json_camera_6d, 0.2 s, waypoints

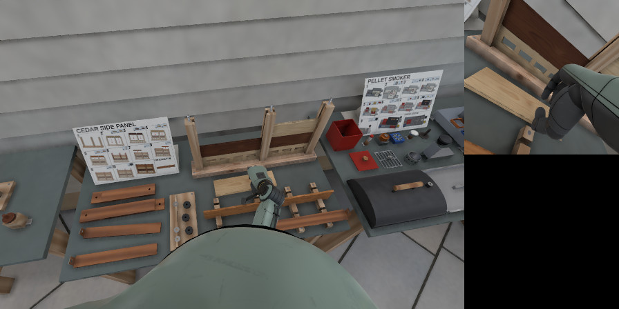R 94 132 1051, -4 40 92, -17 -91 39, 10, tips 22 35 129, 24 77 131, 8 52 90, -13 48 80. Base. Head 10 55. Camera 1695, 0 -58 -82
{"arm": {"position": [0.094, 0.132, 1.051], "rotation": [-0.986, 0.137, -0.099, -0.165, -0.907, 0.386], "gripper": 0.010, "thumb": [0.022, 0.035, 0.129], "index": [0.024, 0.077, 0.131], "middle": [0.008, 0.052, 0.090], "ring": [-0.013, 0.048, 0.080]}, "base": [0.000, 0.000, 0.000], "head": [0.182, 0.953]}

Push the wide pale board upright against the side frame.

{"arm": {"position": [0.077, 0.152, 1.080], "rotation": [-0.986, 0.135, -0.101, -0.163, -0.913, 0.373], "gripper": 0.010, "thumb": [0.022, 0.036, 0.129], "index": [0.023, 0.077, 0.131], "middle": [0.008, 0.052, 0.090], "ring": [-0.013, 0.048, 0.080]}, "base": [0.000, 0.000, 0.000], "head": [0.185, 0.953]}
